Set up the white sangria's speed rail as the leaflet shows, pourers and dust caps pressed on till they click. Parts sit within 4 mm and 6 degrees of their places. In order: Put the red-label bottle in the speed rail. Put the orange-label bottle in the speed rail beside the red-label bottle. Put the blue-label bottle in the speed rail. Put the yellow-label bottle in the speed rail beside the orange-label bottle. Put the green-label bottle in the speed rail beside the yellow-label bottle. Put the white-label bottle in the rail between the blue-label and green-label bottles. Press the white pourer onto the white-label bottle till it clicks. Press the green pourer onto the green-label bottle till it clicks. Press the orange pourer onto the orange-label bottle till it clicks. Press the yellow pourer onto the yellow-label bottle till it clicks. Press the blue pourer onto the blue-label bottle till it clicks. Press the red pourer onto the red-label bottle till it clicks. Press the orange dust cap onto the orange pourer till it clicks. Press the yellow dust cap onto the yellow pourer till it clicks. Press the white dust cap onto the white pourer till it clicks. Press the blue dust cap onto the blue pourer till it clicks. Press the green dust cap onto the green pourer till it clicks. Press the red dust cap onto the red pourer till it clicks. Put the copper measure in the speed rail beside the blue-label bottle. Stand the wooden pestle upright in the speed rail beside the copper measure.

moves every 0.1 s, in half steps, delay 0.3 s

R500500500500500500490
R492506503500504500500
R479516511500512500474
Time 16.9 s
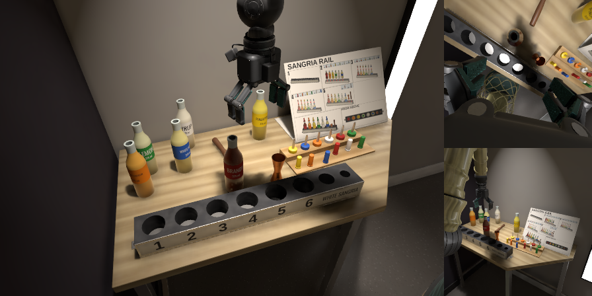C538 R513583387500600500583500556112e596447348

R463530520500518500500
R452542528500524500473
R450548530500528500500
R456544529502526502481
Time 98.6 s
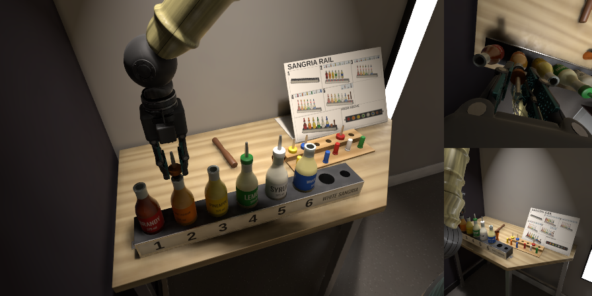C538 R464598357499600500596501529028e558463349

R500522500e491510505
R502520500e491510505
Re494508503
R502512500
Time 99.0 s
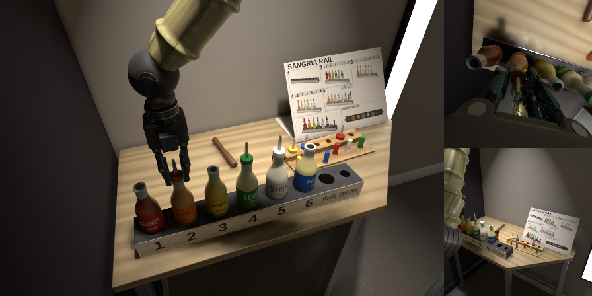C538 R464602357499600500596501529028e555465350

R502504500
R500500498
R500498498
hold
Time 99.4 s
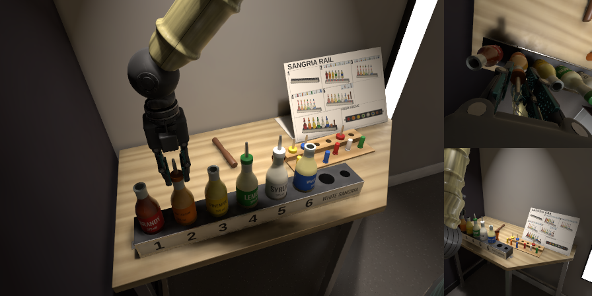C538 R464602357499600500596501529028e556465350

hold
R502496500500500500518
hold
R500494500
R500490498
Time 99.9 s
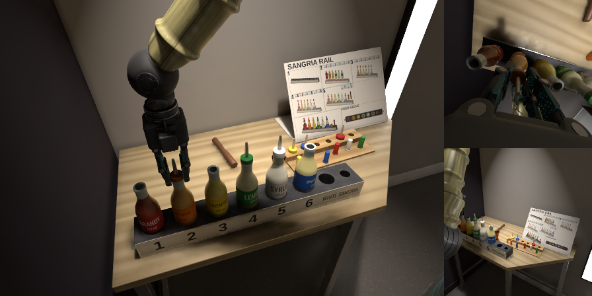C538 R464602357499600500596501529028e556465350

R498470498
R500444500
R505418503e544470497
R514406512e555468502
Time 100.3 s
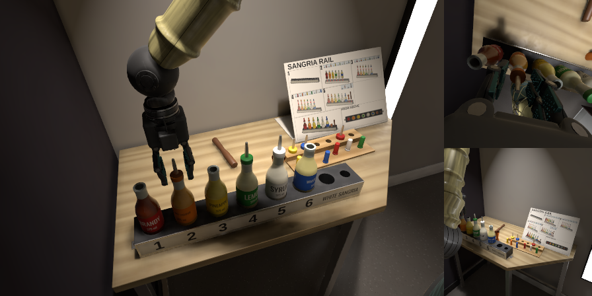C538 R464601357499600500596501529046e556464349

R537430533e563472513
R560464552e567482526
R572504564500498498500
R575534566
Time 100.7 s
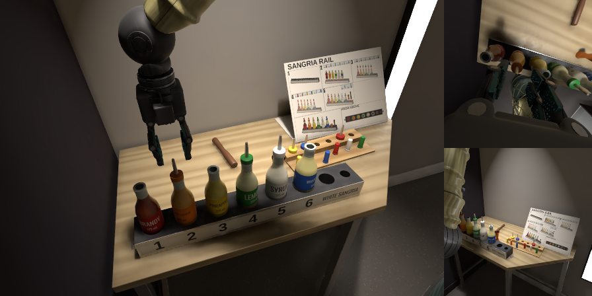C538 R465584358499600500596501529046e565458348

R572548564
R572548562500498500492e543512546
R574548562e544516548
R574548564e538516541
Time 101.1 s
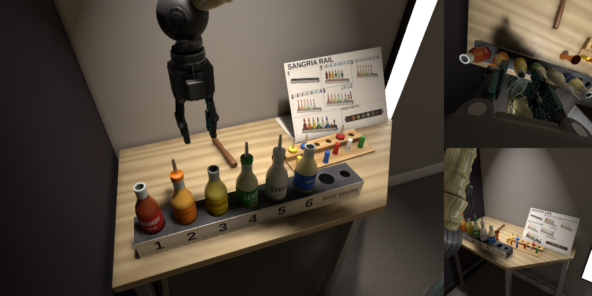C538 R480584371499600500595500530046e578456355

R572546562e538516537
R572546560e538518539
R572546564500498500500
R574546564
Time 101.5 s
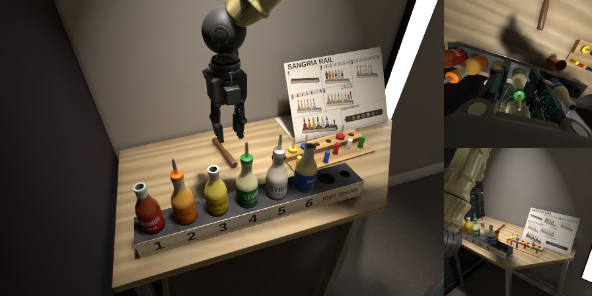C538 R497595386499600500595501531038e588459365

R572546564
R572544562502498498500e538524535
R572544562e540528536
R572546564e540528536
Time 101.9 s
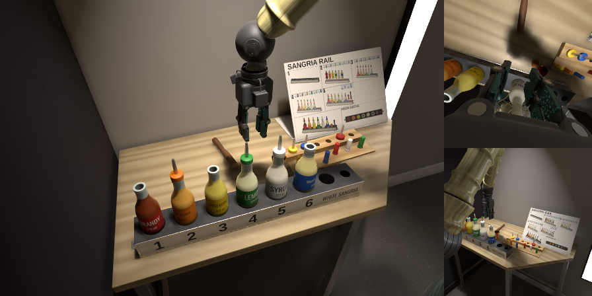C538 R513605400499600499595501532038e597464374

R572546562e540530536
R570548560
R569550558502498500500
R565548555
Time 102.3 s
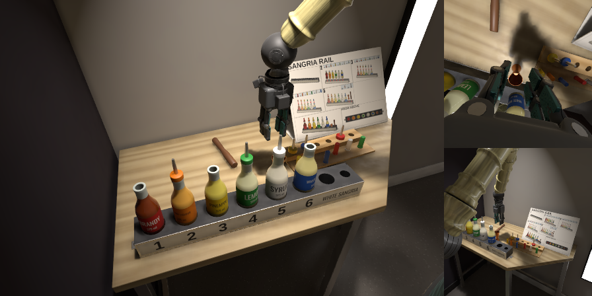C538 R527614412500600499595501533038e607470383

R549540541e526530526
R532528525
R518516513
R507510505
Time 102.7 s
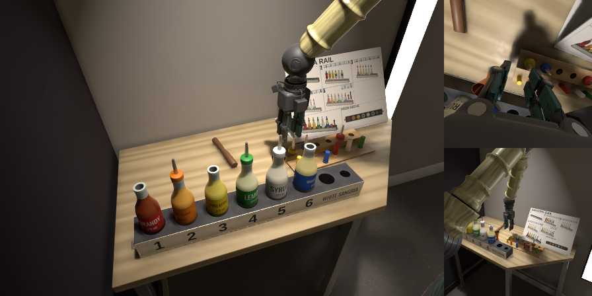C538 R543625426499600500594501533038e616477390

R502504502
hold
hold
hold
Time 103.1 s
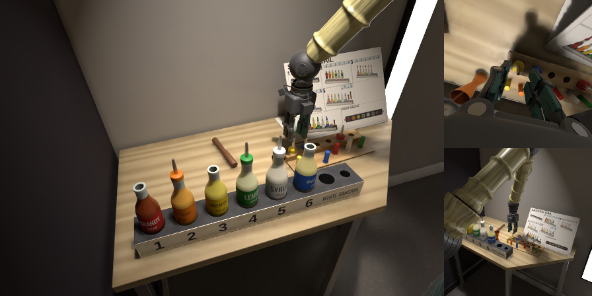C538 R550631431500600500594500533038e618481393

hold
hold
R498516500
R496536501
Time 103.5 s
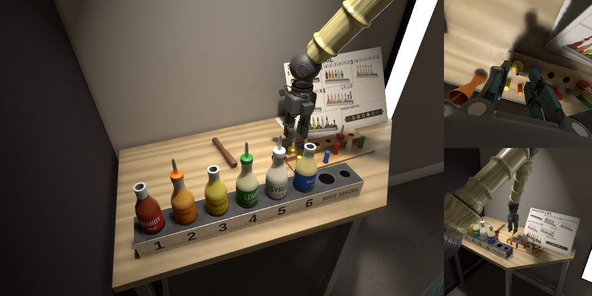C538 R550631431500600500594500533038e618481393

R496550501
R498556500
R500546500500500500500
R500534500e490522514
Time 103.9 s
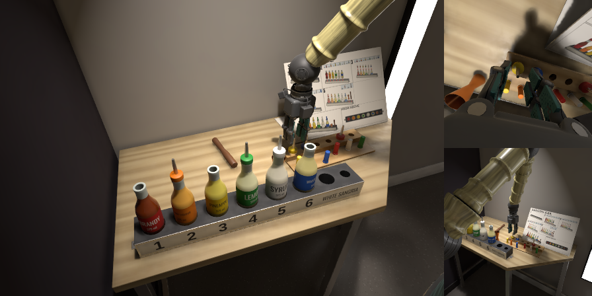C538 R550635432500600500594500533038e616483395

R500516500
hold
hold
R500498498500500500462
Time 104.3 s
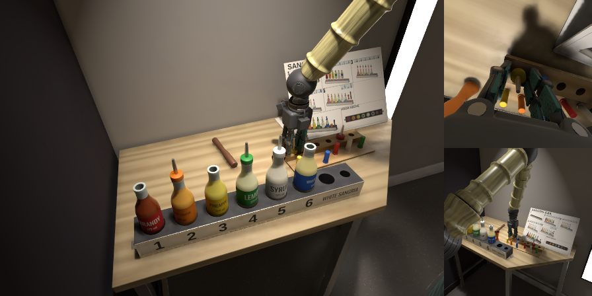C538 R549646432500600500594500533038e611489398

hold
hold
hold
hold
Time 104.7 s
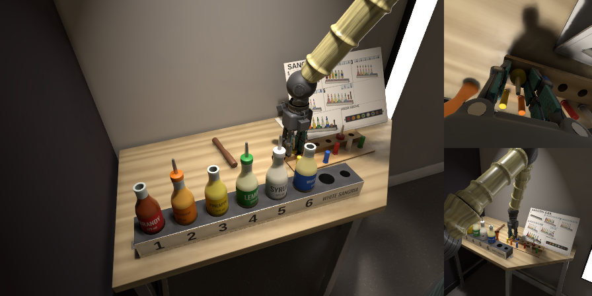C538 R550646432500600500594500533033e611489399

hold
R500472500
R494444499
R470428490
R443424484e492466475
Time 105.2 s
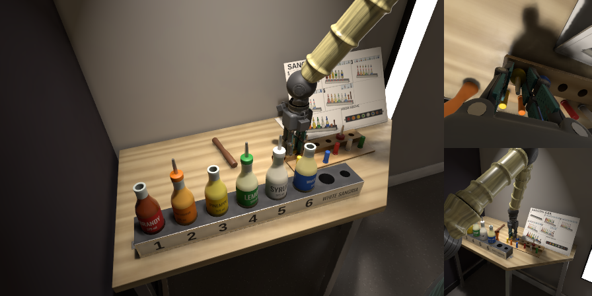C538 R550646432500600500594500533028e611489399

R422430481e476472477
R416440476e462478477
R415446470500502500500e456480476
R415448462e456478474
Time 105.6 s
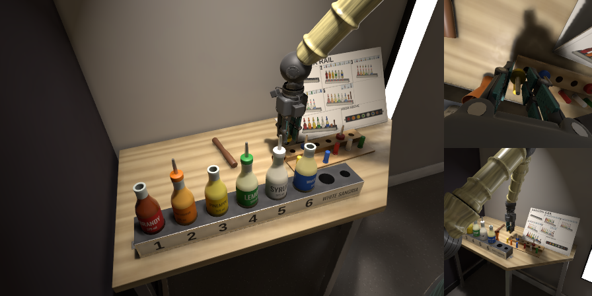C538 R541630430500600500594500533028e612481393

R422450451e457474470
R428452440e458472466
R435454431498502500500e462470461
R438456424e463470459
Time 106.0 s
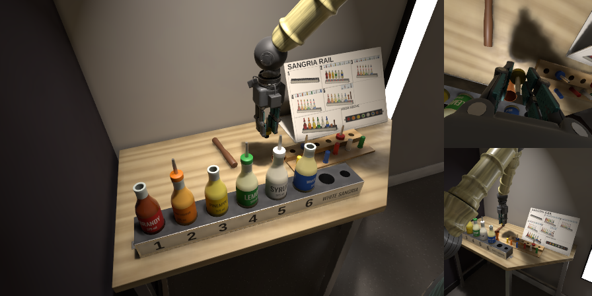C538 R522618422500600500595500532028e603476388

R441458420500502500500e467470458
R447460417
R451462414
R454464412498502500500
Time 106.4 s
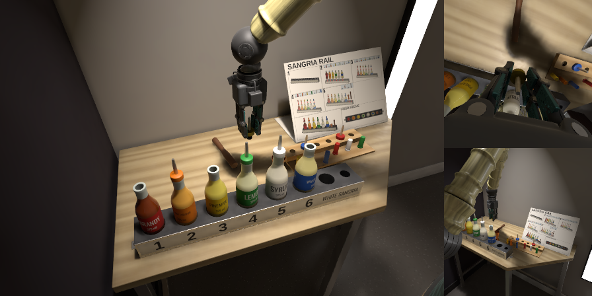C538 R508608406500600500595500531028e593469379

R454464412e475474455
R454466412e475478457
R455468414e473478454
R458472419498502500500e473482456
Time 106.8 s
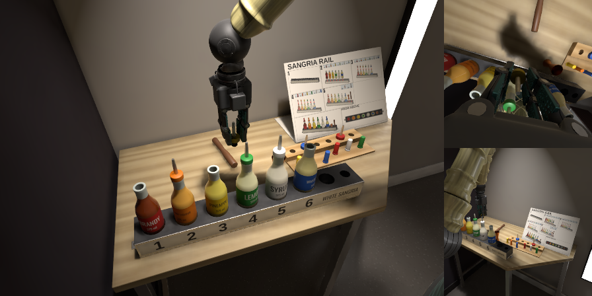C538 R497599387500600500595500530028e585462367

R466482436e479488469
R477492457e483494480
R487498478e491498491
R495502491500500502500e496500499
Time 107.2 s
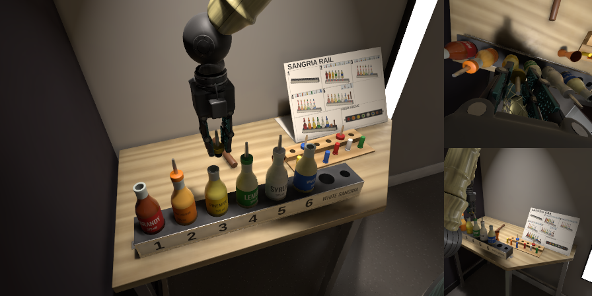C538 R488593371500600500596500529028e579457356

R497502496
hold
hold
R500500500
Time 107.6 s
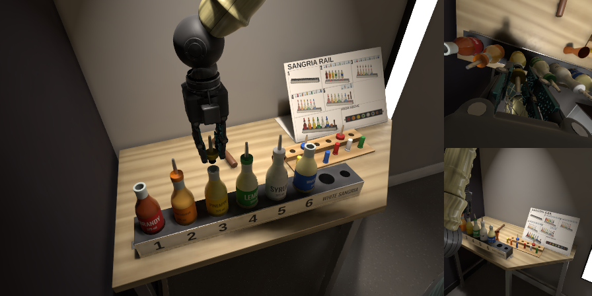C538 R485592364500600500596500529028e576456353

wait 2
R502514498
R501526496
R501528496502500500500
R502526498
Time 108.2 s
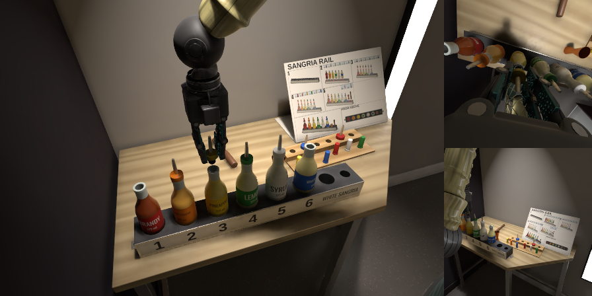C538 R485593364500600500596500529028e576456353

R502528500
R500530500
R500526500
R500520500
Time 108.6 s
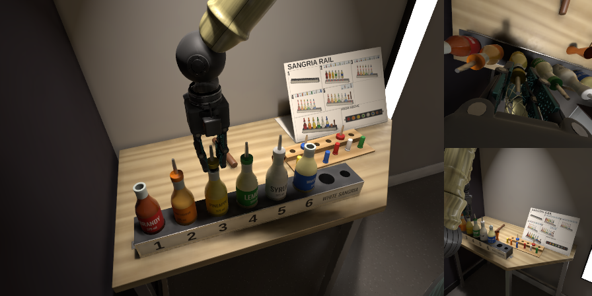C538 R485599363500600501596500529028e572457353

R502520500
hold
R502512500
R502504500
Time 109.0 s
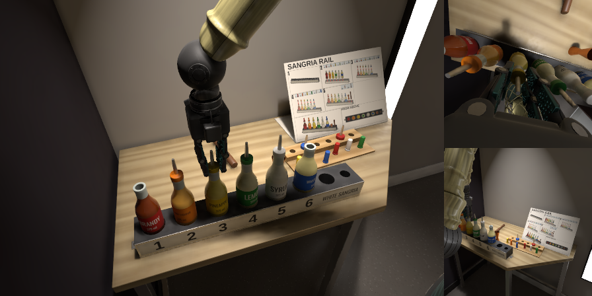C538 R485602364500600501596500529028e570459354

R502502500e505502507
R500498498e505502507
Re502500502
R500498500
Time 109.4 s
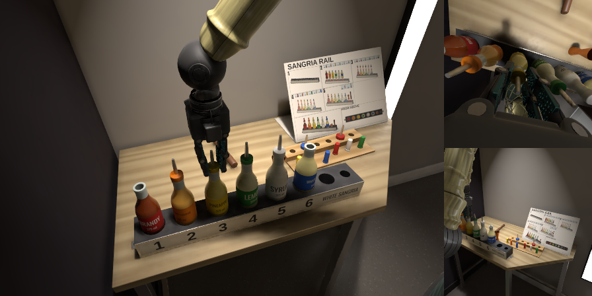C538 R485602364500600501596500529028e570459353

hold
hold
R500498500500500500518
R500496498
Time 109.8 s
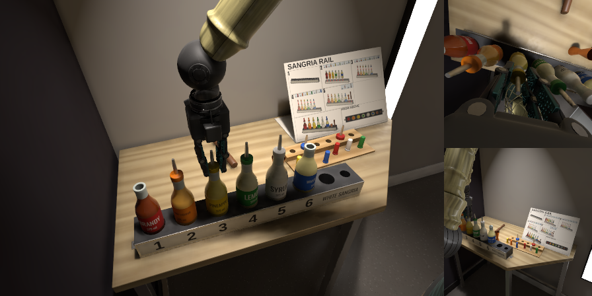C538 R485602364500600501596500529028e571459354

hold
R500492500
R498472502
R499446506
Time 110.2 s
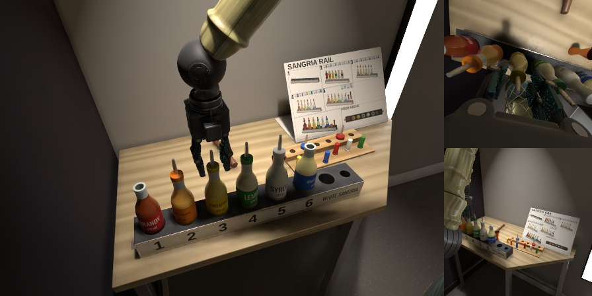C538 R485602363500600501596500529046e571459354

R498422516
R502412530500500500497e553480504
R517420546498502500497e563484515
R537440559e566490520
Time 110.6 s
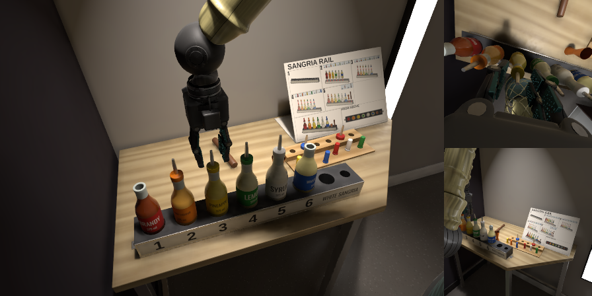C538 R485593365500600501596500529046e574456353

R555478567e561498527
R566514565e552506535
R572540560e544512536
R571550558e538514535
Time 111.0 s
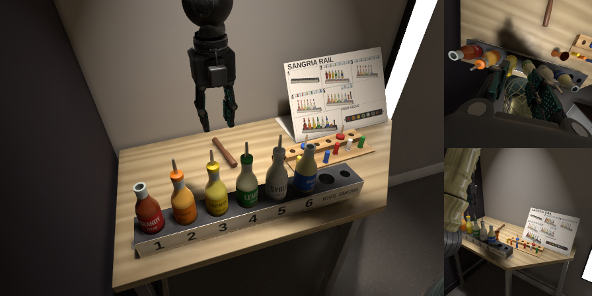C538 R490577376499600500596501528043e588453355

R571552554502502500500e535516533
R571550554
R573550554500502498500
R573550554
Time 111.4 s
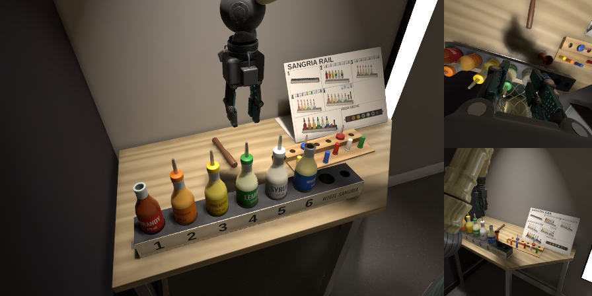C538 R506586389499600500596501528043e599455363

R573550552e537520533
R573548552502502500500e541522532
R574548551
R574548551
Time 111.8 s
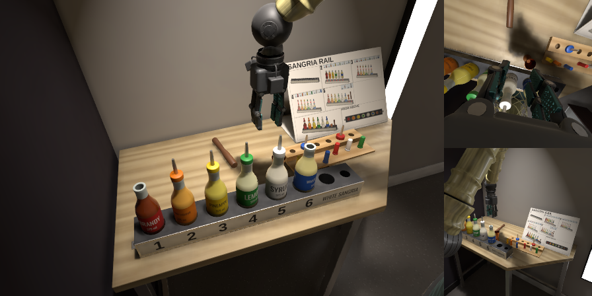C538 R522598402500600499596500527043e607459371

R573550552
R569552554e536532535
R565554557500502498500e534538539
R563556557e528538536
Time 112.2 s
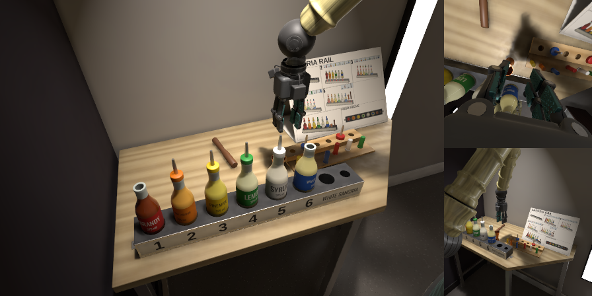C538 R537607412499600500597501526043e616464378

R557558556e521540535
R549556555e517540534
R535546541e510532527
R523532529
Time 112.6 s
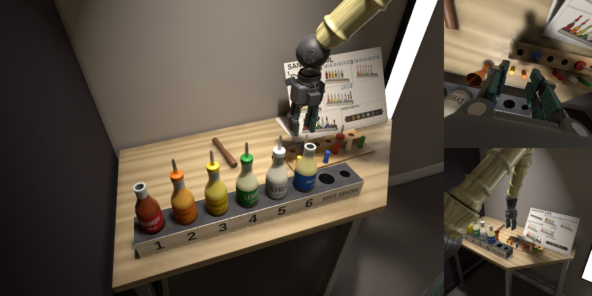C538 R554621426500600499597500525043e624473386

R513518516
R505508507
R501502504
hold
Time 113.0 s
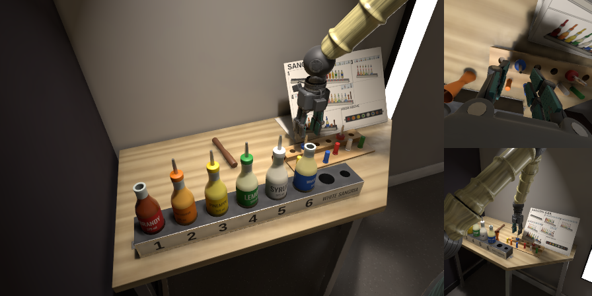C538 R561631435500600499597500525043e628480393

hold
hold
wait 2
R500516500
R500536500
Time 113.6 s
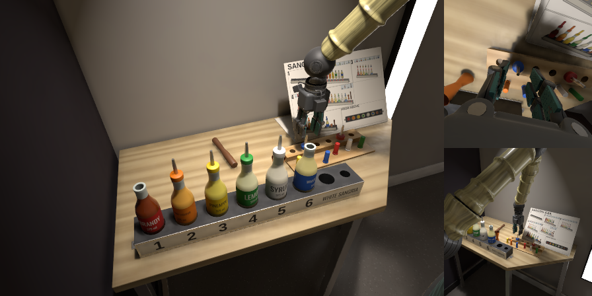C538 R562631436500600500597500525043e627481393

R498550500
R498556500500500502495
R500548500e483528521
R502532500e488520514
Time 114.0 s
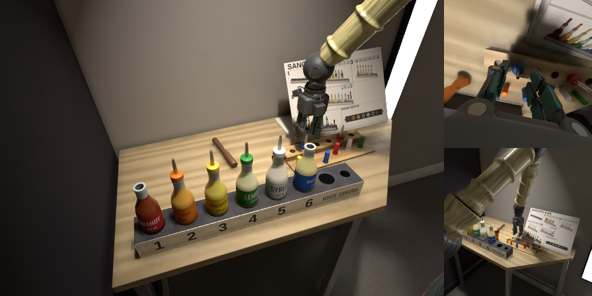C538 R562637436500600500597500525043e625483395

R500516500e493508505
Re496504501
hold
R500498498500500500462
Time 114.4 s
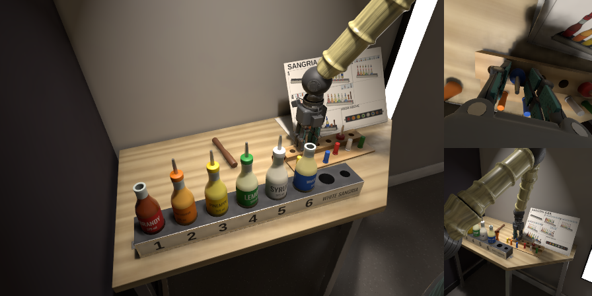C538 R562646436500600499597500525038e621489399

hold
hold
hold
hold
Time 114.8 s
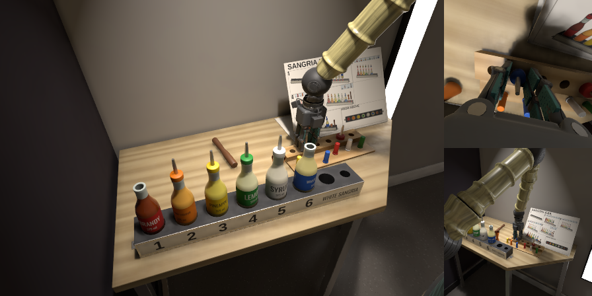C538 R562646436500600500597501525028e621489399

hold
R500472500e513484490
R499442496e525468478
R494420477e529452465
R488412459e526442456
